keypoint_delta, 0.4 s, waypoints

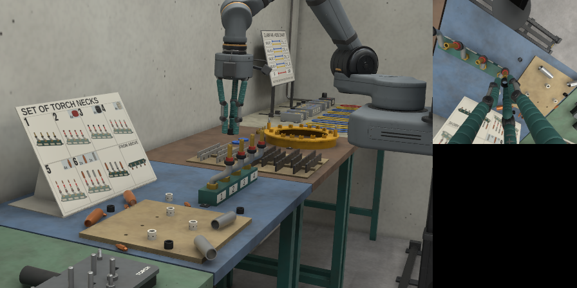R 48 273 1504, -1 100 1, 75 1 -66, 18. Base. Camera 475, 1 21 98, 100 -3 0

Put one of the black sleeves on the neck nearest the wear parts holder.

R500515499503501497496501503
